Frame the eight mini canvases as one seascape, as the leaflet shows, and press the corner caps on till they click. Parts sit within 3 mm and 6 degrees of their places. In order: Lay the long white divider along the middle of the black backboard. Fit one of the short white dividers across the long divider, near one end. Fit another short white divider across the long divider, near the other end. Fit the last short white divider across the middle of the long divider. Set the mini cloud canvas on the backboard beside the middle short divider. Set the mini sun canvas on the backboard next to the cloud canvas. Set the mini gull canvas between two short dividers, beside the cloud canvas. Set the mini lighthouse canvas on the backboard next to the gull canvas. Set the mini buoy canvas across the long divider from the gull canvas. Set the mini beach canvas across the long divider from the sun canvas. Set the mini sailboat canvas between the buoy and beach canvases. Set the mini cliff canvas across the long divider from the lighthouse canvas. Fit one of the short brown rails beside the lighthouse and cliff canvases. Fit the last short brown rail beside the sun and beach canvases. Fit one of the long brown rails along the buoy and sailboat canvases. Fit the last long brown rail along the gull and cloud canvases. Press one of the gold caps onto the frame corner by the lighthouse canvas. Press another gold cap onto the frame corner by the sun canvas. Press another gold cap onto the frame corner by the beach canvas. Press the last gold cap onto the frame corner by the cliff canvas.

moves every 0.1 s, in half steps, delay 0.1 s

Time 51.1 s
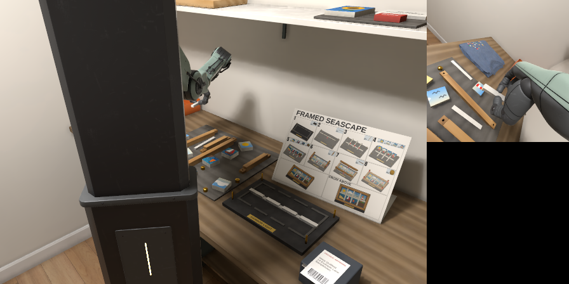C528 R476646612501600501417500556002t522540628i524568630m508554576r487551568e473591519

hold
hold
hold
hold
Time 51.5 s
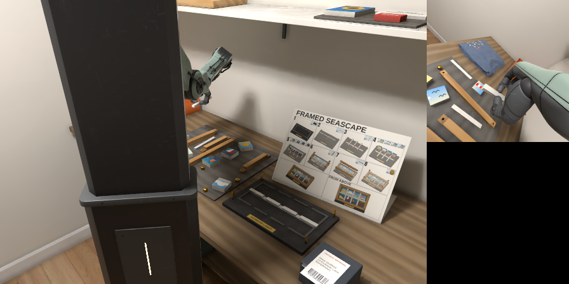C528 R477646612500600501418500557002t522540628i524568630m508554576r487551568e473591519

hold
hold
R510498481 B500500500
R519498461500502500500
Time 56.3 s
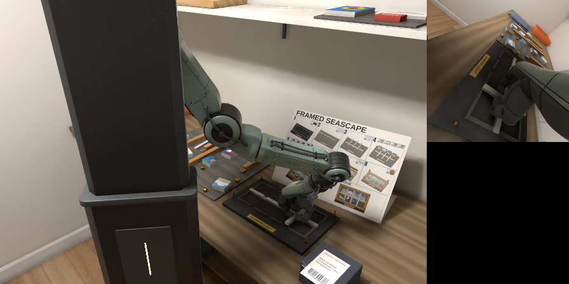C528 R561690463505599491434510574002t522540628i524568630m508554576r487551568e503599454

R498504497
R498504497
R499504498
R500506500
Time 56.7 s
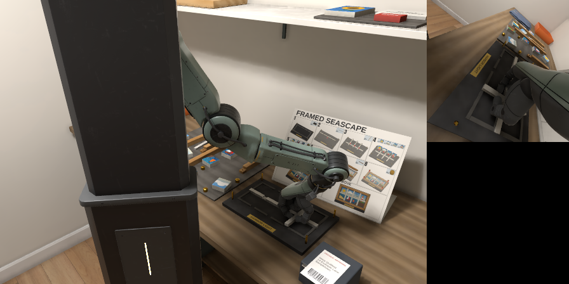C528 R561691462506599490434511574002t522540628i524568630m508554576r487551568e502599455

hold
R499502503
R499502503
R497504502
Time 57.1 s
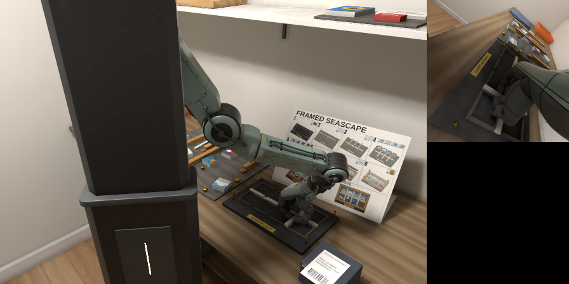C528 R560692463506599490434511574002t522540628i524568630m508554576r487551568e502599455

R497502502503500501500
R498502501505500504500
R501502497507500508500
R502502496509500508500
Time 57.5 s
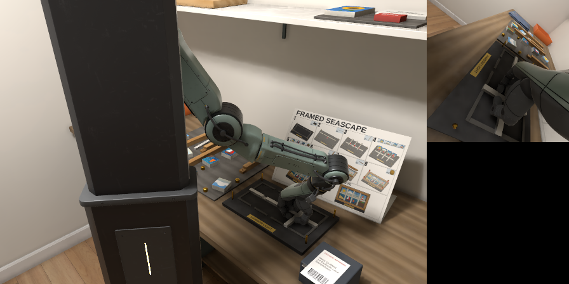C528 R560693463504600493434508575002t522540628i524568630m508554576r487551568e504598454

R503500498507500505500
R503500501505500504500
hold
R500500500502500503500
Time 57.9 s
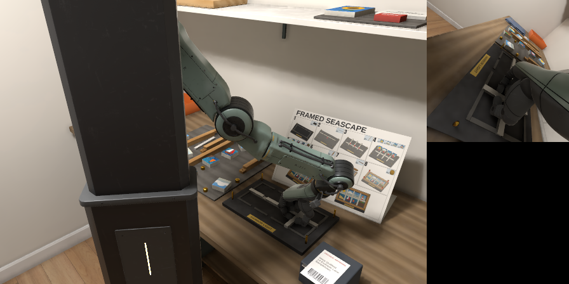C528 R560693463499600498434501575002t522540628i524568631m508554576r487551568e510593452

hold
hold
R500500500
hold
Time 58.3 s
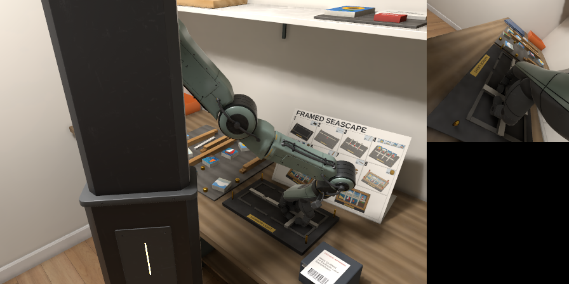C528 R560693463498600498434500575002t522540628i524568630m508554576r487551568e513592452

hold
Rt500502499i500497498
R500498500t500501500i500499500
Rt500499500i500501500
Rt500499500
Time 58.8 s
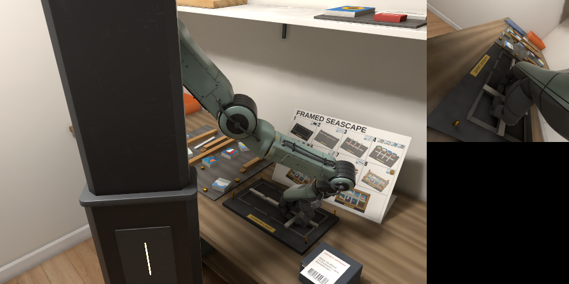C528 R560693463498600498433500575003t522540628i524569631m508554576r487551568e513592452

Rt500499500i500501500
R500496500t500499500i500501500
R500482500t500494501i499506499m500500501r500500501
R497466502i499508500m500499506r500498505
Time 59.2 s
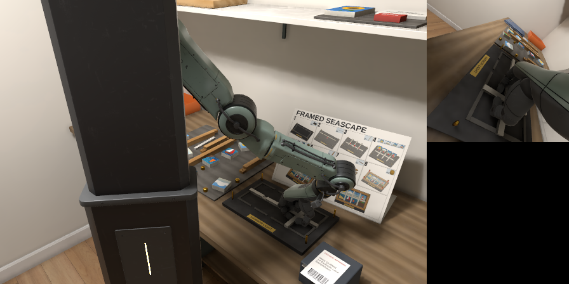C528 R560693463498600498433500575005t522538628i524570631m508554576r487551568e512592452

R486460515t500497500i499506500m500499507r500499506
R475462528t500501499m500500507r500499506
R463468540m500500507r500499506
R446480559500498500500t500501500m500499506r500499505
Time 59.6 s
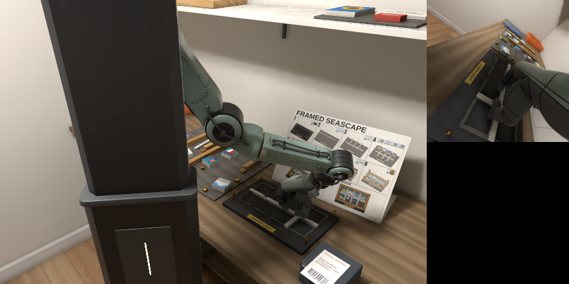C528 R558685466498600498434500575013t522534629i523577631m508553583r487550574e502599454

R430492575m500499505r500499504
R423498583
R423500583
R423502583503498501500
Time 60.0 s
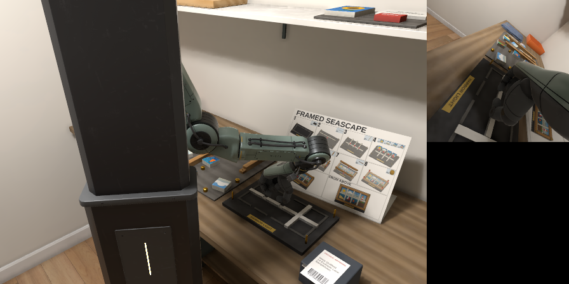C528 R544682481499600498433501574011t522535629i523578631m508552589r487549579e485607460

R425502582
R425500582
R425500582
R423502583
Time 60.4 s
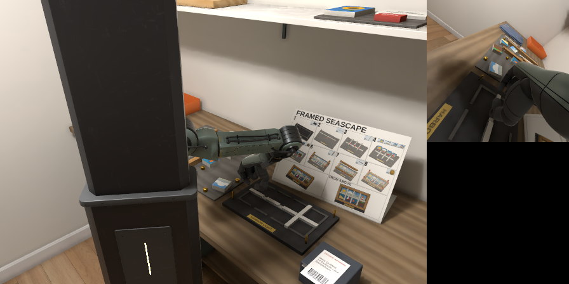C528 R527682499499600498432501573011t522535629i523578631m508552589r487548579e469612463

R423502583503498501500
R425500582
R425500582504500500500
R423500583504500500500
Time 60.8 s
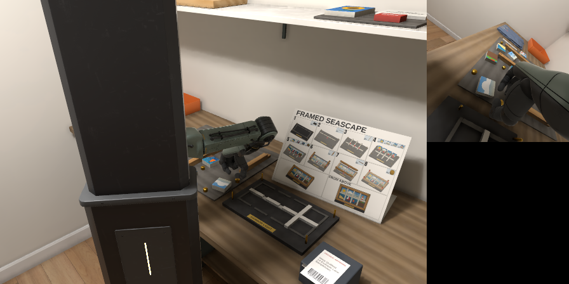C528 R510682517499600497431502573011t522535629i523578631m508552589r487548579e459613463

R423500583
R425500582
R425500582
R425500582504498500500
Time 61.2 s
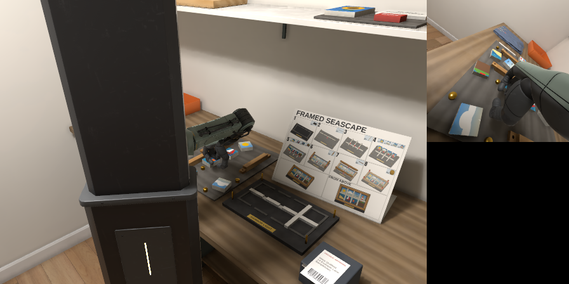C528 R494682535500600498431502573011t522535629i523578631m508552589r487548579e454614462

R423500583
R423500583
R425500582
R425500582
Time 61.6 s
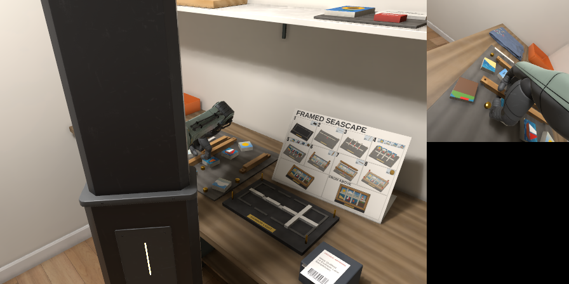C528 R477682553501600498431502572011t522535629i523578631m508552589r487548579e454613465

R425500582
R423500583504498502500
R423500583
R426498584503498501500
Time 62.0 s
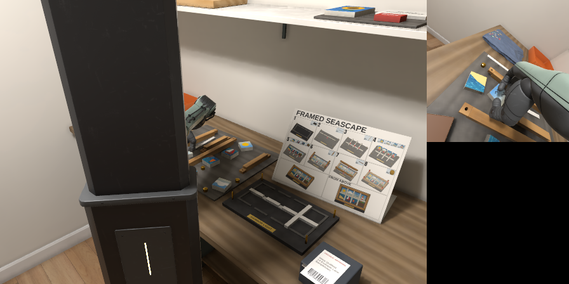C528 R460682571501600499430502571011t522535629i523578631m508553589r487548579e455612474

R426500584
R423500583
R427502578503500501500
R439508567
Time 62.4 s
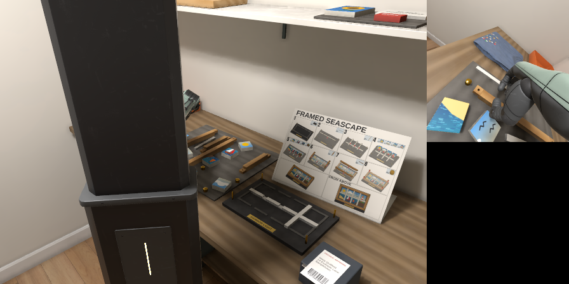C528 R444682589501600499429502571011t522535629i523578631m508552589r487548579e455609489

R452512553
R469512534
R482512517
hold
